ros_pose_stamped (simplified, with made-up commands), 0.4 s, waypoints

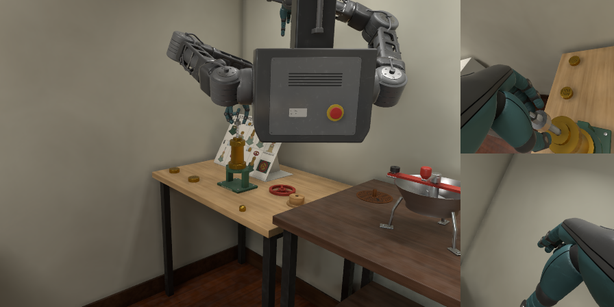R 517 14 694, 52 1 -85, 84 -19 51, 96, tips 15 -12 123, 21 106 124, 4 106 125, -13 107 122. L 454 209 302, 0 0 -100, -16 -99 0, 37, tips 15 -21 124, 23 -72 125, 7 -73 125, -10 -40 66. Base. Camera -1128 220 564, 97 1 -25, 1 -100 0
right_pose: {position: {x: 0.5172, y: 0.0143, z: 0.6938}, orientation: {x: 0.742, y: 0.614, z: 0.211, w: 0.169}}
right_gripper: {position: 0.0960}
right_thumb: {thumb_x: 0.0150, thumb_y: -0.0121, thumb_z: 0.1231}
right_index: {index_x: 0.0211, index_y: 0.1057, index_z: 0.1242}
right_middle: {middle_x: 0.0040, middle_y: 0.1063, middle_z: 0.1253}
right_ring: {ring_x: -0.0125, ring_y: 0.1067, ring_z: 0.1216}
left_pose: {position: {x: 0.4544, y: 0.2089, z: 0.3016}, orientation: {x: 0.997, y: -0.079, z: 0.001, w: 0.001}}
left_gripper: {position: 0.0370}
left_thumb: {thumb_x: 0.0146, thumb_y: -0.0205, thumb_z: 0.1240}
left_index: {index_x: 0.0234, index_y: -0.0725, index_z: 0.1250}
left_middle: {middle_x: 0.0065, middle_y: -0.0727, middle_z: 0.1247}
left_ring: {ring_x: -0.0098, ring_y: -0.0399, ring_z: 0.0662}
base: {forward: 0.0000, left: 0.0000, turn_left: 0.000}

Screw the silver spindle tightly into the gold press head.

right_pose: {position: {x: 0.5172, y: 0.0144, z: 0.6939}, orientation: {x: 0.742, y: 0.614, z: 0.211, w: 0.169}}
right_thumb: {thumb_x: 0.0149, thumb_y: -0.0120, thumb_z: 0.1231}
right_index: {index_x: 0.0211, index_y: 0.1056, index_z: 0.1243}
right_ring: {ring_x: -0.0126, ring_y: 0.1067, ring_z: 0.1216}
left_pose: {position: {x: 0.4555, y: 0.2093, z: 0.3016}, orientation: {x: 0.943, y: 0.333, z: 0.000, w: 0.001}}
left_gripper: {position: 0.0373}
left_thumb: {thumb_x: 0.0146, thumb_y: -0.0206, thumb_z: 0.1240}
left_index: {index_x: 0.0234, index_y: -0.0724, index_z: 0.1251}
left_ring: {ring_x: -0.0098, ring_y: -0.0397, ring_z: 0.0658}
base: {forward: 0.0001, left: 0.0000, turn_left: 0.000}
